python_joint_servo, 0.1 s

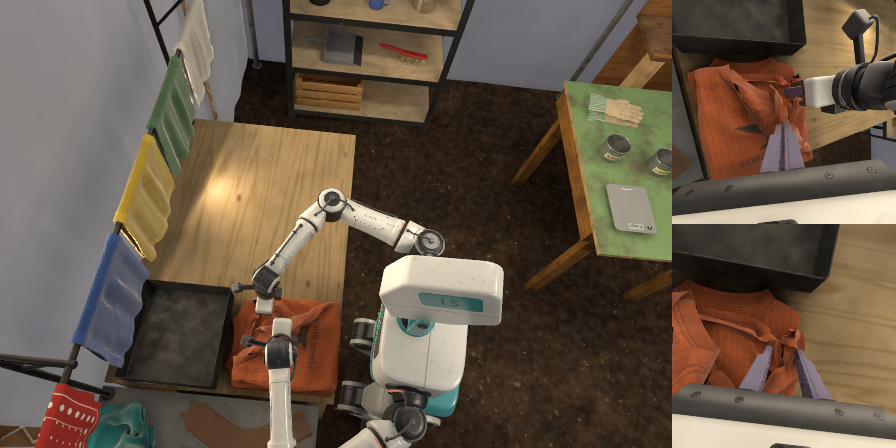R joints 93 16 -92 85 89 -88 -119, 497 -36 859, 7 0 -100, 13 -99 1, 43. L joints 99 45 -79 116 -76 77 82, 414 63 985, 13 -42 -90, 12 -89 43, 4. Torso joints 281. Base. Camera 267 355 2304, 4 -45 -89, -98 -20 6
right.servo_j([1.618, 0.285, -1.599, 1.487, 1.554, -1.535, -2.074])
right.gripper.move(0.043)
left.servo_j([1.735, 0.780, -1.380, 2.029, -1.331, 1.336, 1.437])
left.gripper.move(0.004)
torso.move(0.281)
base.move(0.000, 0.000, 0.000)

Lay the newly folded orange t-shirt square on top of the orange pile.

right.servo_j([1.632, 0.286, -1.584, 1.485, 1.567, -1.552, -2.079])
left.servo_j([1.734, 0.782, -1.379, 2.029, -1.331, 1.335, 1.436])
left.gripper.move(0.000)
